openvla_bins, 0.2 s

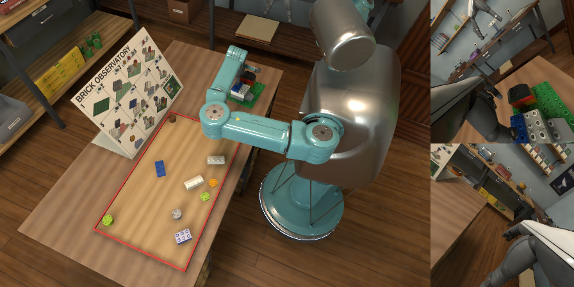R 283 -575 1203, -1 55 83, -82 -48 31, 96, tips 15 -12 123, 21 106 124, 4 106 125. L 105 -296 1169, 0 50 87, -15 86 -50, 44, tips 13 -7 123, 15 -89 124, 6 -43 74. Base. Camera 888, 1 -55 -83

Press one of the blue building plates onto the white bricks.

128 128 128 128 128 128 255 128 128 128 128 128 128 128 128 128 119 134 115 123 125 127 112 130 127 129 128 131 128 128 128 128 128 128 128
